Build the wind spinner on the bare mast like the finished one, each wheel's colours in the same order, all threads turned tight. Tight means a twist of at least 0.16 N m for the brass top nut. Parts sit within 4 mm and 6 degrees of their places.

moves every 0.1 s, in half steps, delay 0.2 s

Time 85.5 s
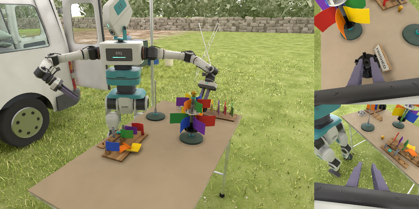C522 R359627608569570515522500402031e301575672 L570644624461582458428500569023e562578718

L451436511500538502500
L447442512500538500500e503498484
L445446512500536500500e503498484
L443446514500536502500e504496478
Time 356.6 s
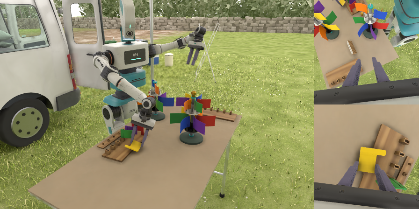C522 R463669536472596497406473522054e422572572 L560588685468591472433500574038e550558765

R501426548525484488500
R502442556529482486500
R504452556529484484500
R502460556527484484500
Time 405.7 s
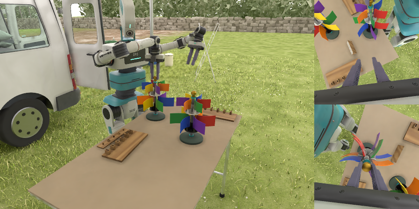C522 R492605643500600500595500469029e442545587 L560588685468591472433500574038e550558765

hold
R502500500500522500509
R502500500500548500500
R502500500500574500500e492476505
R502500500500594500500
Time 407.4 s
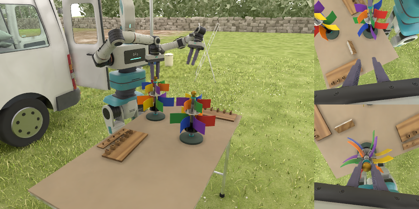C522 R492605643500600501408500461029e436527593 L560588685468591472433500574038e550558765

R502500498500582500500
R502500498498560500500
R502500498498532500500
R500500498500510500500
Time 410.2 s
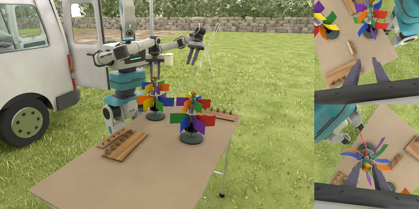C522 R492605643500600500599500515037e443548587 L560588685468591472433500574038e550558765

R500500500500398500500
R498500500498398500500e500498500
R500500502500398498500e498488502
R500500502500398500500
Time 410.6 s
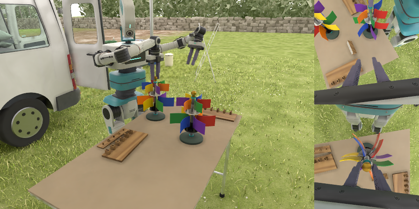C522 R492605643500600500560500580037e444551587 L560588685468591472433500574038e550558765

R500502500500398500500e502506500
R502500498500402500500e496490500
R500498498500420500500
R498500500500442500500
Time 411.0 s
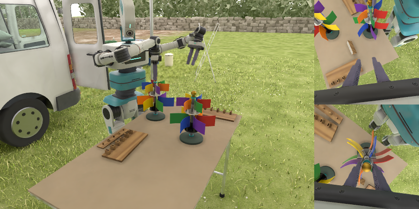C522 R492605643500600500487500599037e444551587 L560588685468591472433500574038e550558765

R500502500500470500500
hold
hold
hold
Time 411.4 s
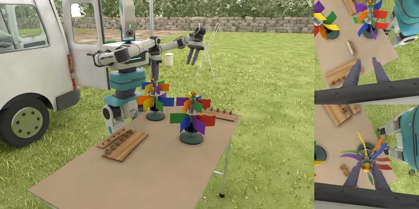C522 R492605643500600500461499592037e444552586 L560588685468591472433500574038e550558765

R500498500500522500491
R500498500500546500500
R500500500500572500500e494478502
R498502500500592500500
R500500500500600500500
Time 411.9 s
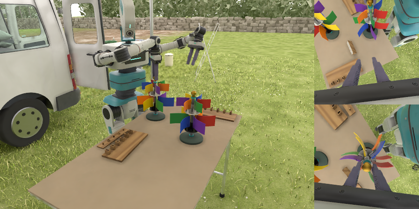C522 R492605643500600500477500597037e444551586 L560588685468591472433500574038e550558765

R500500500500600500497
R500500500500600500500
R500500500500602500500
R500500500500602500496e490472505
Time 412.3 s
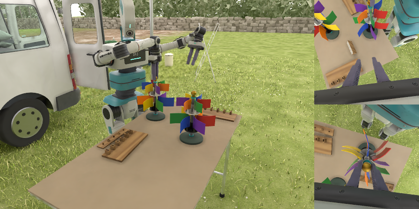C522 R492605643500600500548500588029e442546587 L560588685468591472433500574038e550558765

R500500500500602500508
R500500500500602500500
R500500500502602500500
R500500500502602500500e491470509
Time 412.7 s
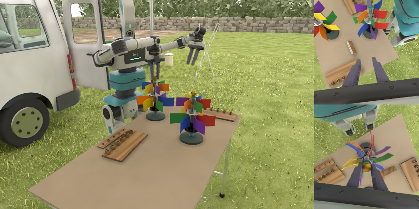C522 R492605643500600500598500519029e440539588 L560588685468591472433500574038e550558765

R502500500500602500500
R502500500500600500500
R502500500500600500500
R502500500500602500500e489466517
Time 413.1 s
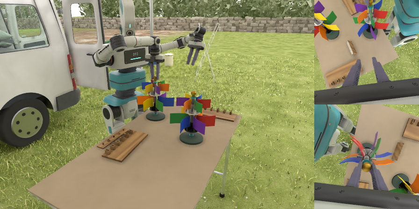C522 R492605643500600500583500444029e438533590 L560588685469591472433500574038e550558765

R502500500500602500500
R502500500500602500500
R502500500500602500500
R502500500500602500500
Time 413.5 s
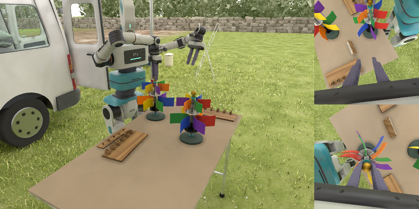C522 R492605643500600500520500402029e436526594 L560588685468591472433500574038e550558765

R502500500500602500500e490464527
R502500498498602500500
R502500498498600500500
R502500498498600500500
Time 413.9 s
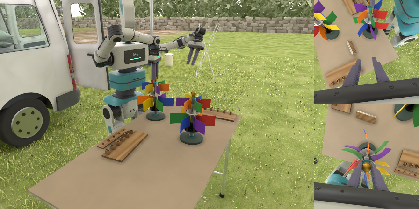C522 R492606643500600501445500417029e434519599 L560588685468591472433500574038e550558765

R502500498498602500500
R502500498498602500500
R502500498498598500500e489464543
R502500498500580500500
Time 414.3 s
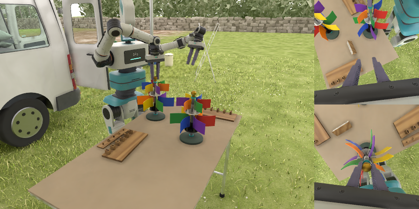C522 R492606643500600500402500480029e432512606 L560588685468591472433500574038e550558765

R502500498500556500500
R502500498498530500500
hold
hold
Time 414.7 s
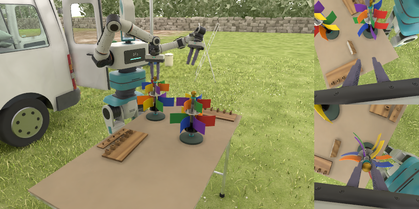C522 R492606643500600501405500532029e431507612 L560588685468591472433500574038e550558765

R500500498500476500510
R500500498500450500508
R500500498500424500500
R502500498500402500500
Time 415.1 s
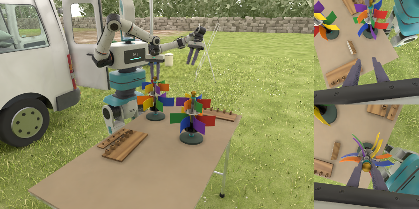C522 R492606643500600500403500523029e431509610 L560588685468591472433500574038e550558765

R500500500500394500500
R500500500500394500500
R498502500500394500500
R500502500500396500500e508530473
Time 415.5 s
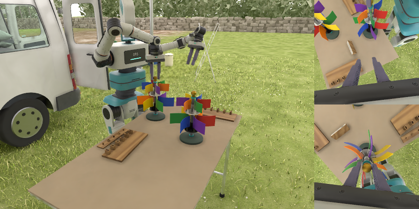C522 R492605643500600500412500452037e433517601 L560588685468591472433500574038e550558765

R500500500500396500500
R500498502500394500500
R500500500500394500500
R500502500500394500500
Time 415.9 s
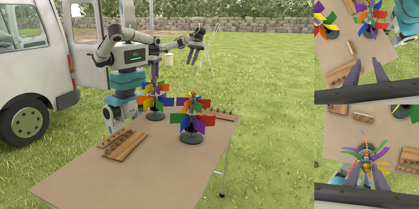C522 R492605643500600500474500403037e436524595 L560588685468591472433500574038e550558765

R500502500500394500500e509528485
R500500500500396500500
R500500500500396500500
R498500500500394500500
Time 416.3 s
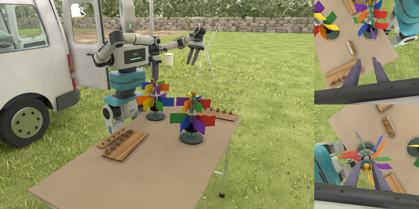C522 R492606643500600500544500410037e437529592 L560588685468591472433500574038e550558765

R498500500500394500500
R500500500500394500500e509526491
R502500502500394500500
R500500502500396500500
